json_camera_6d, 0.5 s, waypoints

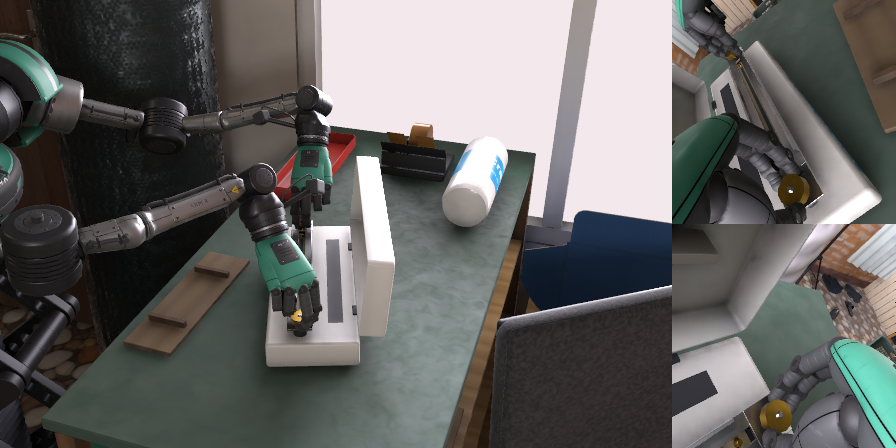R -58 146 1263, 0 86 51, 54 43 -72, 19, tips 14 28 124, 23 62 125, 6 61 124, -10 42 57, -21 41 52. L -62 -12 1531, 1 86 50, 6 -50 86, 18, tips 15 -29 124, 24 -64 126, 5 -60 125, -10 -41 58, -21 -40 52. Base. Camera 847, -1 -86 -50
{"right": {"position": [-0.058, 0.146, 1.263], "rotation": [0.842, -0.279, 0.461, 0.539, 0.429, -0.725], "gripper": 0.019, "thumb": [0.014, 0.028, 0.124], "index": [0.023, 0.062, 0.125], "middle": [0.006, 0.061, 0.124], "ring": [-0.010, 0.042, 0.057], "little": [-0.021, 0.041, 0.052]}, "left": {"position": [-0.062, -0.012, 1.531], "rotation": [-0.998, -0.028, 0.059, 0.065, -0.503, 0.862], "gripper": 0.018, "thumb": [0.015, -0.029, 0.124], "index": [0.024, -0.064, 0.126], "middle": [0.005, -0.060, 0.125], "ring": [-0.010, -0.041, 0.058], "little": [-0.021, -0.040, 0.052]}, "base": [0.000, 0.000, 0.000]}

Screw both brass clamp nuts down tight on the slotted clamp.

{"right": {"position": [-0.059, 0.145, 1.264], "rotation": [0.956, -0.141, 0.256, 0.292, 0.483, -0.825], "gripper": 0.005, "thumb": [0.018, 0.044, 0.120], "index": [0.022, 0.054, 0.122], "middle": [0.006, 0.056, 0.122], "ring": [-0.010, 0.042, 0.057], "little": [-0.021, 0.042, 0.051]}, "left": {"position": [-0.062, -0.015, 1.532], "rotation": [-0.945, -0.166, 0.283, 0.328, -0.474, 0.817], "gripper": 0.004, "thumb": [0.016, -0.042, 0.120], "index": [0.022, -0.051, 0.122], "middle": [0.005, -0.053, 0.122], "ring": [-0.010, -0.041, 0.058], "little": [-0.022, -0.042, 0.051]}, "base": [0.000, -0.001, 0.000]}
